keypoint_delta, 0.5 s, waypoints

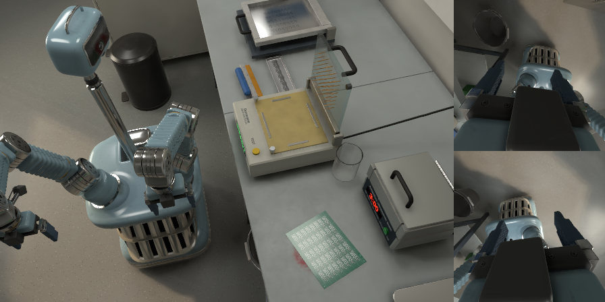R -635 924 383, 0 100 0, -98 0 -18, 94. L -236 897 456, 0 100 0, -98 0 -18, 94. Camera 1830, -8 81 57, 100 10 0

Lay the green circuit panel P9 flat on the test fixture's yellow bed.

R500477499 L500477500501500499501500499
